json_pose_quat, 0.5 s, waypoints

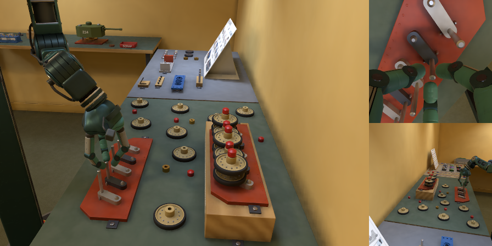R 121 -371 79, 0 -1 -100, -80 60 0, 16, tips 0 -16 152, 14 8 152, -15 8 152. Base. Camera -33 -985 500, 47 76 -46, 86 -52 2
{"arm": {"position": [0.121, -0.371, 0.079], "rotation": [0.003, 0.450, -0.893, 0.004], "gripper": 0.016, "thumb": [0.000, -0.016, 0.152], "index": [0.014, 0.008, 0.152], "middle": [-0.015, 0.008, 0.152]}, "base": [0.000, 0.000, 0.000]}

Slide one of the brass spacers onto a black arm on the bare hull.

{"arm": {"position": [0.183, -0.379, 0.095], "rotation": [0.001, 0.459, -0.889, 0.001], "gripper": 0.032, "thumb": [0.000, -0.024, 0.152], "index": [0.021, 0.012, 0.152], "middle": [-0.022, 0.012, 0.152]}}
